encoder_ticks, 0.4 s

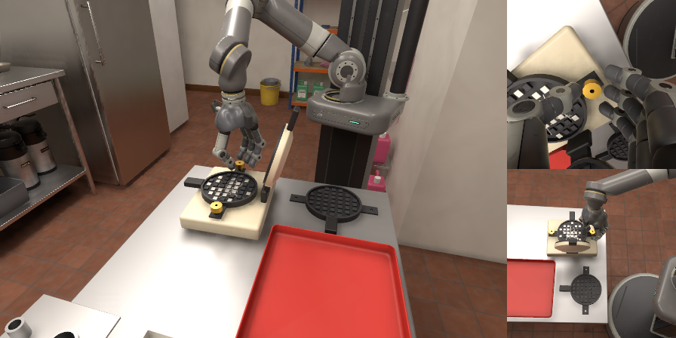R joints 69 55 78 112 -81 83 -157, 530 -107 89, -5 2 -100, -97 25 5, 31, tips 0 -26 175, 30 25 177, 0 28 178, -30 23 177. Torso joints 674. Base. Camera 1097 369 497, -69 -51 -51, -60 80 0
2829,2677,2933,3318,1123,2993,259,31,0,-26,175,30,25,177,0,28,178,-30,23,177,674,0,0,2048

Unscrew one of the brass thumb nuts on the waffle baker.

2820,2571,2854,3329,1282,2866,722,33,0,-28,175,30,27,178,0,28,178,-30,26,178,673,0,0,2048
